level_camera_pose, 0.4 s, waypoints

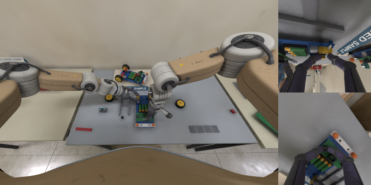R 78 522 209, 0 100 0, -72 0 -69, 9, tips 0 -12 145, 0 14 146. L -7 527 345, 70 69 21, -29 -1 96, 13, tips 0 15 146, 0 -15 147. Base. Head 0 54. Camera 1382, 0 81 58, 100 0 0
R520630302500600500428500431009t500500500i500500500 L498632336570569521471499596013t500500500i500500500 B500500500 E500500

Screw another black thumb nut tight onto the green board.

R520630302500600500401500516000t500529482i500457470 L498633336569569521471500596016t500502501 E501500
